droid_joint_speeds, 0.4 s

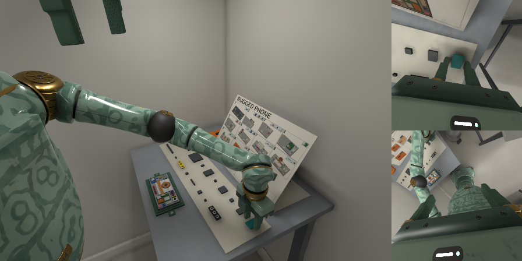R joints 148 -3 -95 63 -89 135 -159, 344 54 598, 0 0 -100, 0 -100 0, 110. L joints 68 16 -76 43 -139 90 30, 585 200 28, -1 0 -100, 49 -87 0, 35. Torso joints 378. Base. Camera 479 -217 603, -9 86 -50, 100 5 -8

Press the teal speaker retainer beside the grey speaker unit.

[0.00, 0.00, 0.00, 0.00, 0.00, 0.00, 0.00, 0.00, -0.01, -0.03, 0.01, -0.07, 0.01, -0.03, -0.02, 0.68, 0.000, 0.000, 0.000, 0.000]
